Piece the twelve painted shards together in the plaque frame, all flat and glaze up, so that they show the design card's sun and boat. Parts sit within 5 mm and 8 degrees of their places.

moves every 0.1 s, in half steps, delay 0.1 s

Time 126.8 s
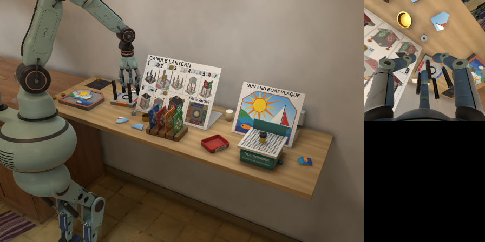C531 R432673631500600500409500540040t500472647i525514647m476514646e375552598

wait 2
B500498500
B499495500
B499491500
B499489501
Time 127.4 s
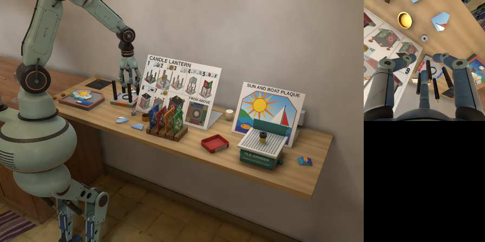C531 R433673630500600500409500540040t500472647i525514647m476514646e376552597

B499486501
B499484501
B498481501
B498479501
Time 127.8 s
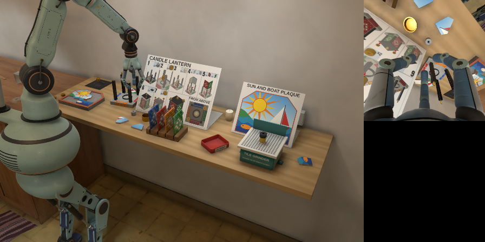C531 R437673627500600500408500540040t500472647i525514647m476514646e380552595

B498477501
B498474501
B497472501
B497471502
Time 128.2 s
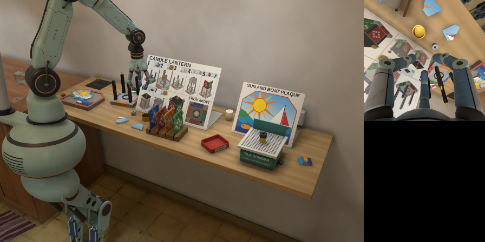C531 R446673622500600500408500540040t500472647i525514647m476514646e389552589

B497469502
B497467502
B497465502
B497464502
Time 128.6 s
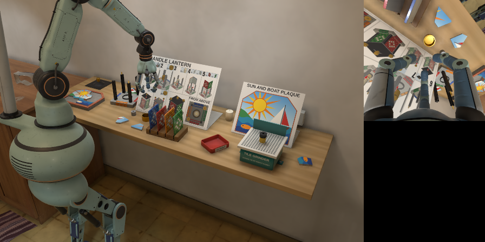C531 R457673615500600500408500539040t500472647i525514647m476514646e400552582

B497463501
B497462501
B497462502
B496460503
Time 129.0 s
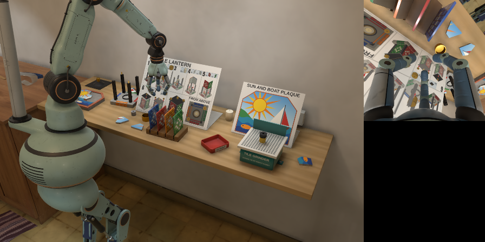C531 R471673607500600500408500539040t500472647i525514647m476514646e414552574

B496460502
B496461502
B497461502
B497461502
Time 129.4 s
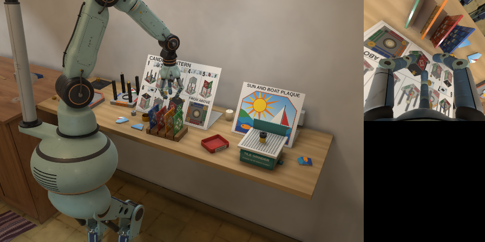C531 R485673599500600500408500538040t500472647i525514647m476514646e429552565

B496461502
B496461502
B497463502
B497464502
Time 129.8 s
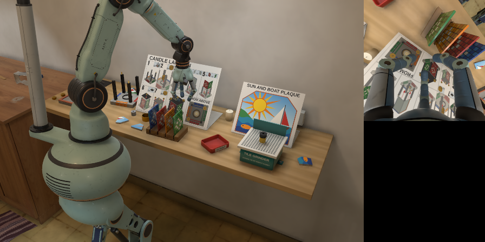C531 R500673590500600500407500538040t500472647i525514647m476514646e443552556

B497465502
B497465501
B497466501
B497468502
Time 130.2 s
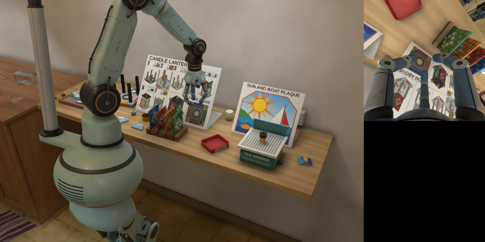C531 R513673583500600500407500537040t500472647i525514647m476514646e456552548

B497471502
B497473501
B498475501
B498477501
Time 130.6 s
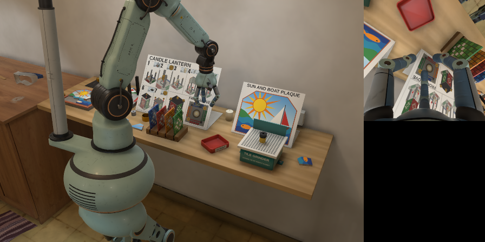C531 R524673577500600500407500537040t500472647i525514647m476514646e468552542

B498480501
B498482501
B499485501
B499487501
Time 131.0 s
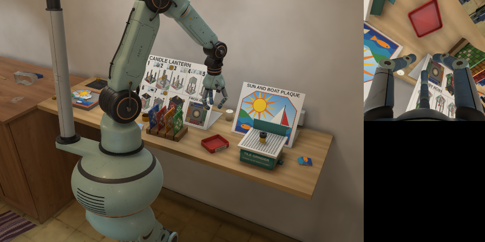C531 R531673572500600500407500537040t500472647i525514647m476514646e476552537

B499490501
B499492500
B500495500
hold
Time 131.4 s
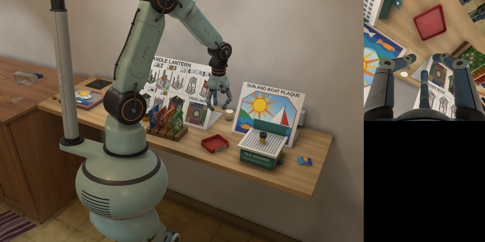C531 R535673570500600500407500536040t500472647i525514647m476514646e480552535

hold
hold
hold
hold
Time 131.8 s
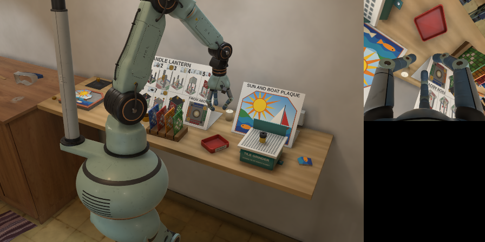C531 R536673570500600500407500536040t500472647i525514647m476514646e480552535

hold
hold
R518500490t500489500i509505500m491505500
R541500477500502500500t500488500i510506500m490506500
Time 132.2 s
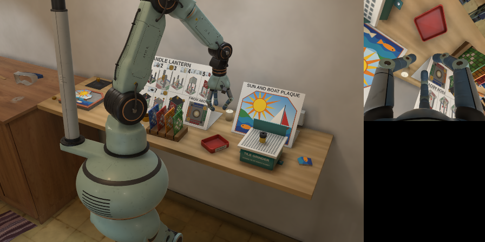C531 R536673570500600500407500536040t500472647i525514647m476514646e480552535

R566500464500512500500m491505500
R588500453500522500500
R603500446500540500500
R612500441499556498500
